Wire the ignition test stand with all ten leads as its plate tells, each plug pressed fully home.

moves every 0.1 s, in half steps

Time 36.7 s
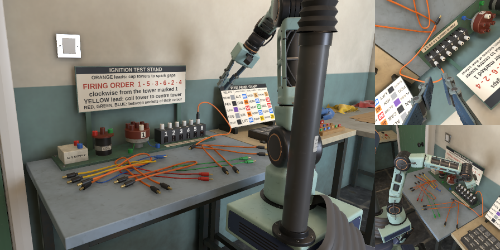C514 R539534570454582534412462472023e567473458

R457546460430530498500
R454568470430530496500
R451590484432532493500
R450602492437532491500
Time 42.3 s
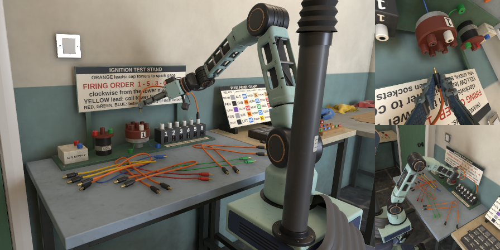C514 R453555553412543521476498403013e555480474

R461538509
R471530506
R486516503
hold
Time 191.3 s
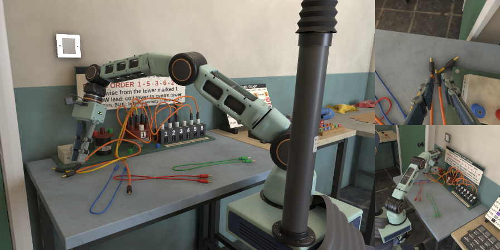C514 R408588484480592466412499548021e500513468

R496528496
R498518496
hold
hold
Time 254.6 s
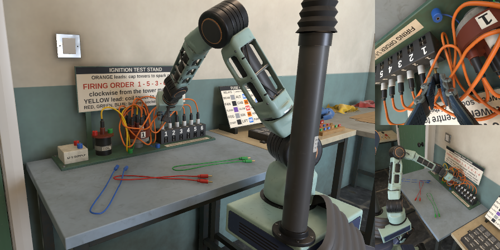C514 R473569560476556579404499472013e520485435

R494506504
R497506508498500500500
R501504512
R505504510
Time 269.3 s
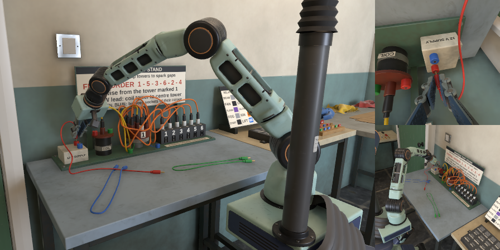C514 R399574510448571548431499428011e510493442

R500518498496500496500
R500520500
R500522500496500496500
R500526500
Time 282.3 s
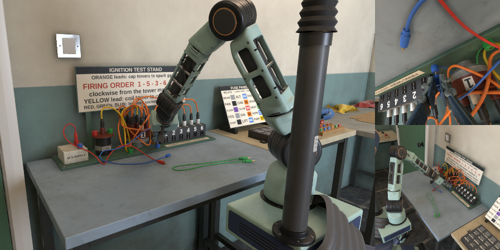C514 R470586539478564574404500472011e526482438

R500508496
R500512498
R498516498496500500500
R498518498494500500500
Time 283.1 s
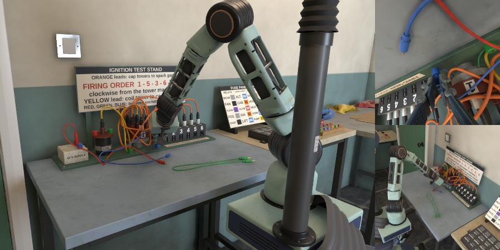C514 R470588539478564574404499472011e524483438

R498530498494498498500
R498536498
R498540498
R498504502498500500500
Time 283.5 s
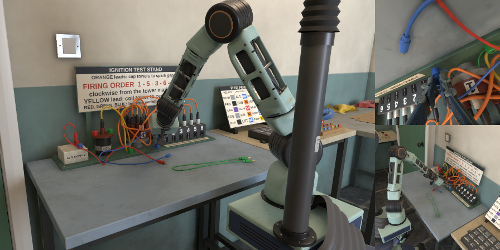C514 R470589539478562575404499472011e523483438

hold
hold
hold
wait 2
R498498502
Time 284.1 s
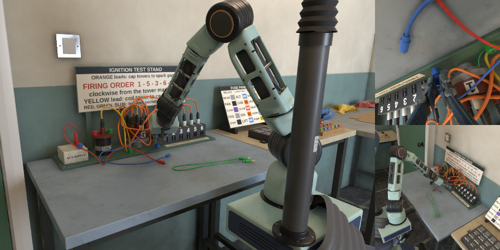C514 R470589539478563574404499472011e524483438

R498494502
hold
hold
R500500500500500500500
hold
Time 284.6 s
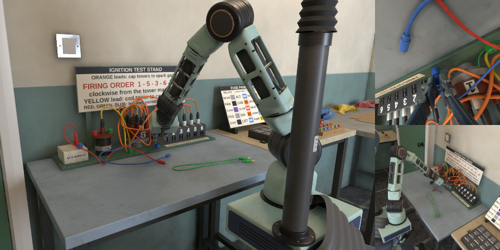C514 R470588539478564574404499472011e525482438

hold
hold
R500500500500500500510
R500500500500500500506
hold
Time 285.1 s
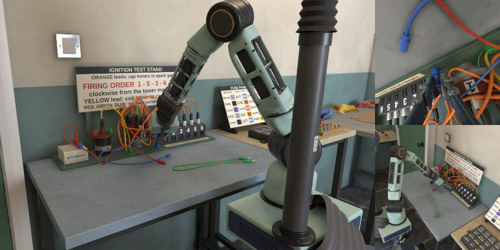C514 R470588539478564574404499472017e525482438

hold
R500500498
R503486488
R506470476502500498504
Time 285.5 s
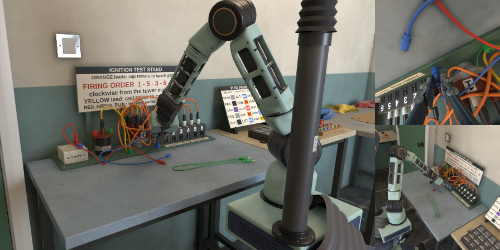C514 R470586538478564574404499472017e526482438

R511462463501492486500
R514464453502480470500
R513480459501470456500
R508498469502462444500
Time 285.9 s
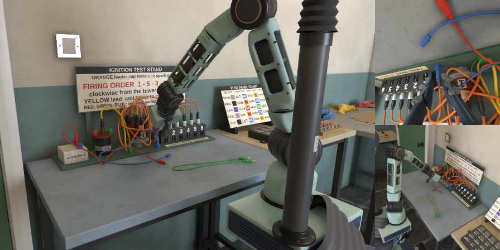C514 R473580529481567572413523456021e538476438

R506506478501456440500
R506506478501454440500
R506504478499454442500
R504504476497452442500
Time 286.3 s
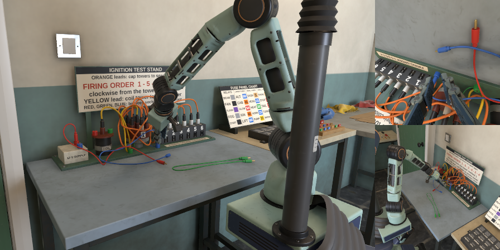C514 R474581524488573567450554432021e540475440

R504502478496450444500
R504502478496448444500
R504500478494448445500
R504500476492448445500
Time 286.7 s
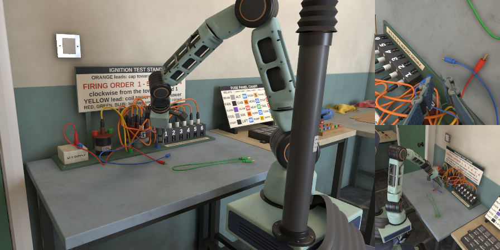C514 R474581519495579561503561421021e541475442

R506500478492448447500
R506498478492446447500
R506496478490446449500
R504494476488446449500
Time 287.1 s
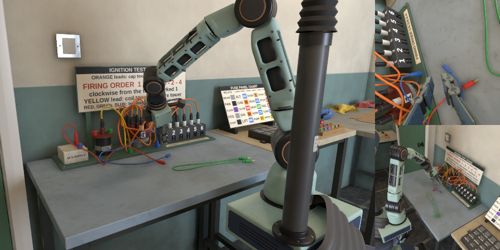C514 R476581514503583556555545430021e541475443

R504494478486444451500
R504494478484444453500
R504494480485448457500
R504496480485452461500
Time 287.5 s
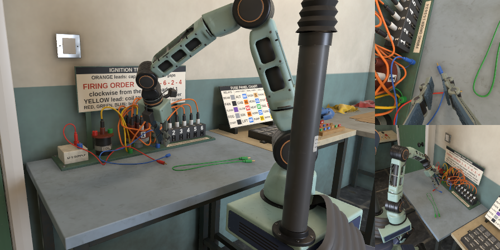C514 R476579510511586550589514456021e540476445

R503496484488462471500
R503496490491474481500
R502498496495486490500
R500500500498494496500
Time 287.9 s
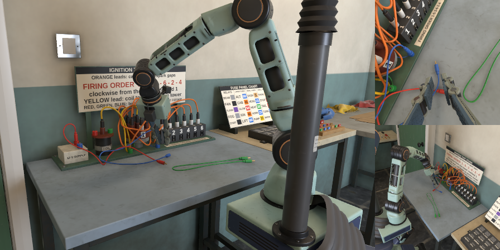C514 R477579508514587547596500471021e539476446

hold
hold
R505514514500502500497
R508528529500504500500
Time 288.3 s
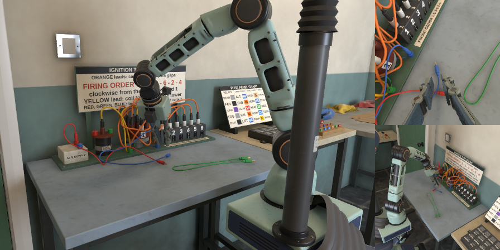C514 R477580509514587547596500471021e539476446

R511540541498504500500
R511544541498504502500
R509546533
R507542519
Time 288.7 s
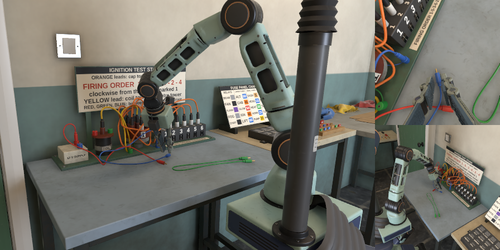C514 R480590518515588546595500469018e534479450

R503534510
R502528506
R500516502
R500504500500500500500
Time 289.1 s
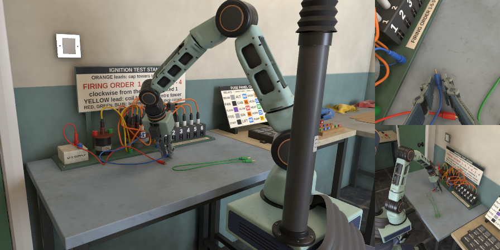C514 R480595519515588546595500468018e531481452

hold
R500500500500500500482
hold
hold
hold
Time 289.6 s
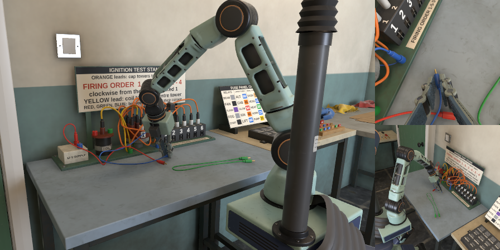C514 R480595519515588546595500468011e531481452

hold
hold
hold
hold
R498480498
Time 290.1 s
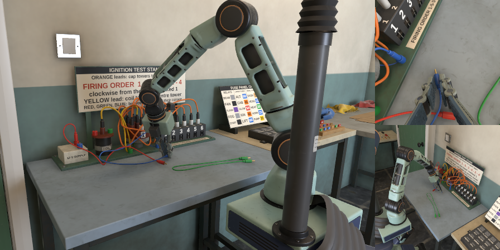C514 R480595519515588546595500468011e531481452

R494458498502504504500
R477446490504518520500
R459446483507534535500
R445450480509542545500
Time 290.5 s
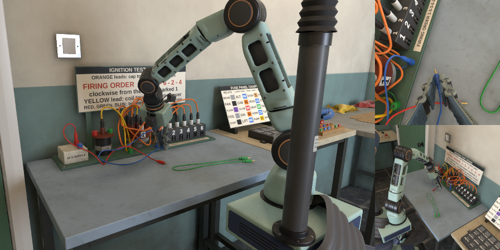C514 R475584517509588547589515456011e536478449

R442458477506546551500
R438462475504548554500
R434462475502550556500
R432466473498548556500
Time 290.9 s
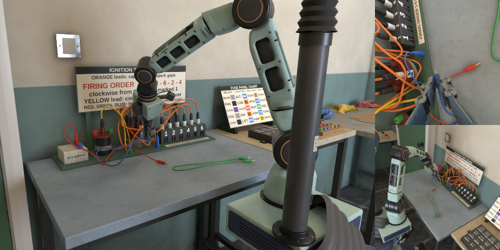C514 R462576511491586550556545431011e540476444

R430468472496548556500
R428470472494546556500
R424470470491546558500e494502477
R424470470489546557500
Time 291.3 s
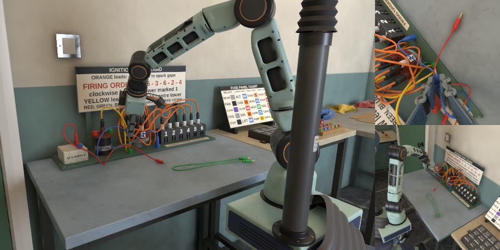C514 R446569505474582551507555417011e540476441

R424470470485544557500
R424472470483542559500
R422472470481542559500
R422472470477540558500
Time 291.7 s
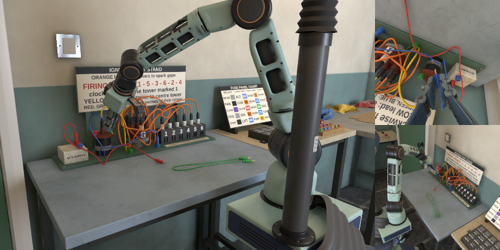C514 R429563498457573553459537416011e536477436

R422476474477538558500
R425498488480530549500
R423520504483522539500
R440538521490512523500
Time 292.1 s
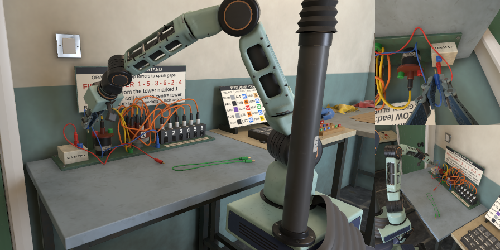C514 R413562496445564554433505426011e527481431

R458544527495506510500
R472540526
R482530521
R491514509
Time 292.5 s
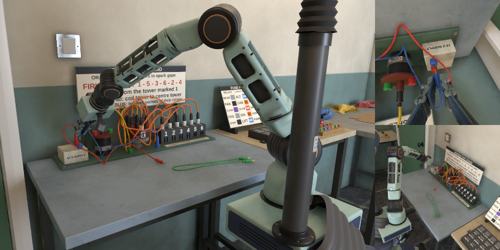C514 R405570500444563554431500428011e518487432

R498504504
hold
hold
R500504502
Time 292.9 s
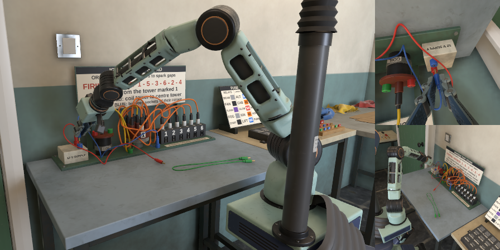C514 R405571501444563554431500428011e517488432

R500508504502500502500
R500510504
R498510500
R500512500
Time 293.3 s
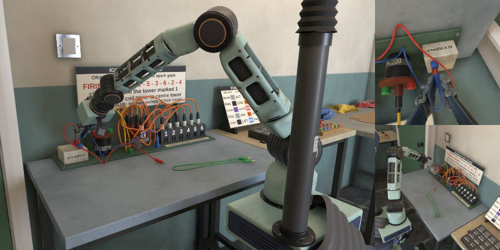C514 R405573501443562554431500428011e516489430

R500512500
R502508498
R504506496
R500506498
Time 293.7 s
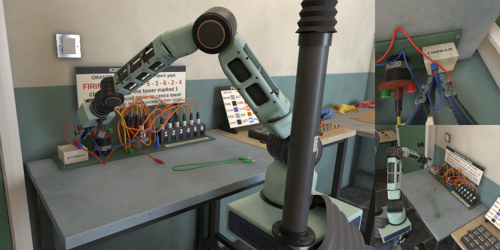C514 R405574501443562554431500427011e515489429

R496504498
R496504502498500498500
R495504508
R501504508
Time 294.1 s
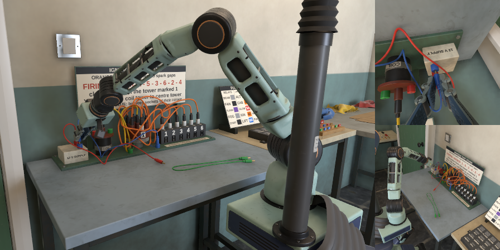C514 R405575501444563553431500428011e515489431

R506504506
R504506502
R502508500
hold
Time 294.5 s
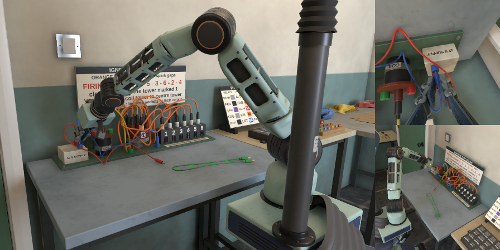C514 R405575501443562554431499427011e514490430

hold
R502506500498500498500
R502510502
R500514502498500496500
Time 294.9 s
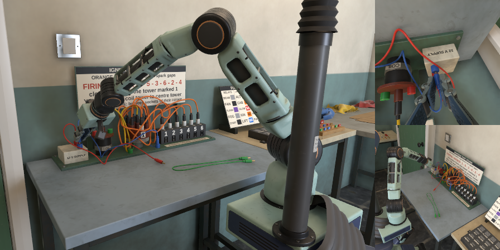C514 R405575501443563553431499427011e514490430

R500518502
R500522502
R500526502496500498500
R500528502
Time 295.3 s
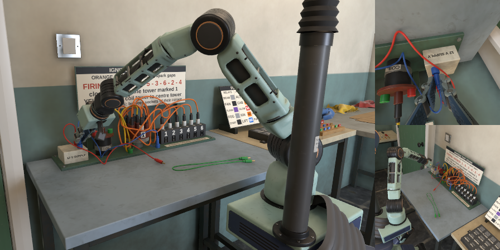C514 R405577501443563553431499427011e514490431

R500528502498500496500
R500532502
R500536502
R500540502
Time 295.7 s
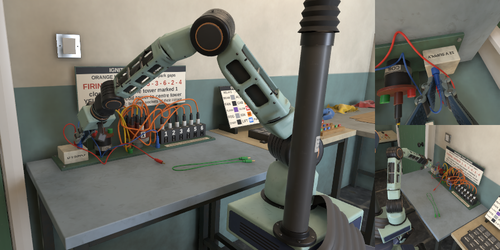C514 R405577501443562553431499427011e513491429

R500544502
R498506502498500498500
R498506502496500496500
hold
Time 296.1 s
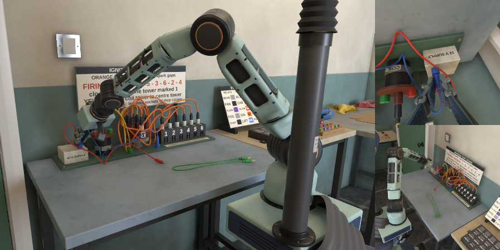C514 R405577501443563553431499427011e514490430

hold
hold
hold
R500502502498500496500
R500498502
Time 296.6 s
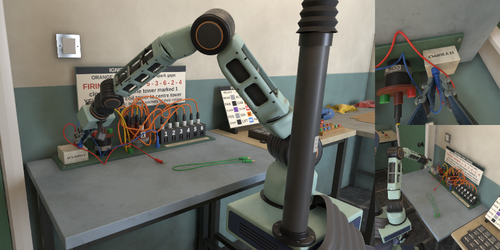C514 R405577501444564553431500427011e514490431

hold
R500498502
hold
hold
R500498502500502500510
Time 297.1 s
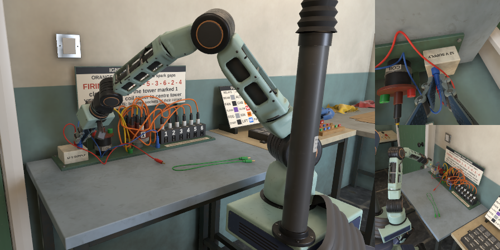C514 R405577501444565552431500427011e514489432

R500498502500502500506
R500500500500500500500
hold
R506492494
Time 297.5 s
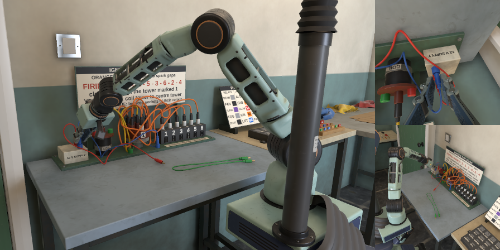C514 R405576501445565553431500428017e514490432

R517478483
R538468481495500492504
R561470485486498477500
R580480500477496462500
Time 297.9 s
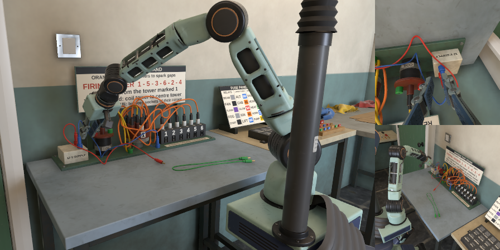C514 R415570499452573548432503427021e523483437

R585498511470492451500
R587514519462490445500
R593520521457490440500
R596520524453488438500
